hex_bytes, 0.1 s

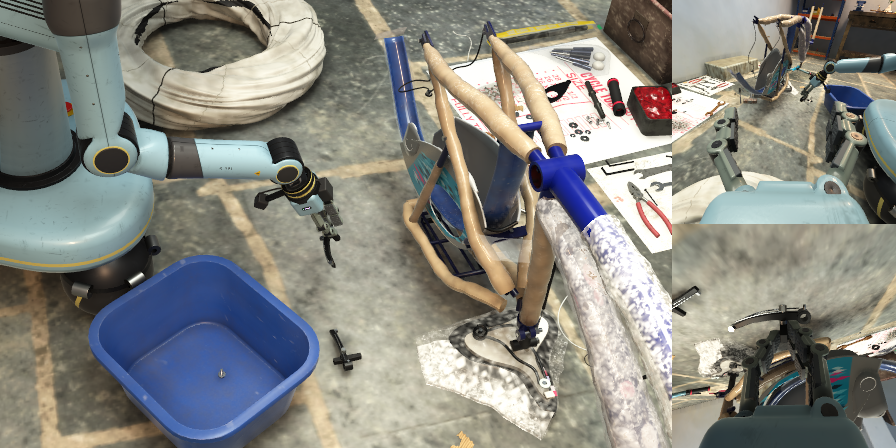R 57 1345 1341, 43 89 16, -2 -17 99, 10. L -183 1092 1875, 64 7 -76, -76 -7 -64, 104. Camera 1495, 3 70 71, 100 -5 0

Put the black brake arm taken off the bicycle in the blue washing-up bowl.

7DC79E7078297F285AFFF800800801800800800000
